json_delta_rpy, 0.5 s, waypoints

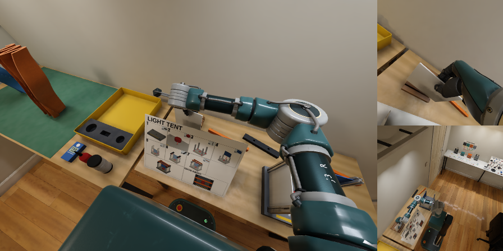R 503 191 193, 1 -1 -100, 100 2 1, 0, tips 16 39 124, 22 53 125, 4 52 125, -12 50 122, -27 50 109. Base. Head 22 55. Camera 121 33 670, 53 22 -82, 38 -93 0

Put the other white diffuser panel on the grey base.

{"arm": {"position": {"x": 0.4, "y": -3.5, "z": 0.7}, "rotation": {"roll": 0.2, "pitch": 0.0, "yaw": 0.0}, "thumb": {"thumb_x": 1.0, "thumb_y": 17.4, "thumb_z": -6.6}, "index": {"index_x": -1.0, "index_y": -8.6, "index_z": -3.4}, "middle": {"middle_x": 0.6, "middle_y": -4.8, "middle_z": -2.2}, "ring": {"ring_x": 0.3, "ring_y": -1.6, "ring_z": -0.7}, "little": {"little_x": -0.5, "little_y": -0.4, "little_z": -0.2}}, "base": {"forward": 2.3, "left": -92.8, "turn_left": 0.0}, "head": {"pan": -0.1, "tilt": 0.0}}
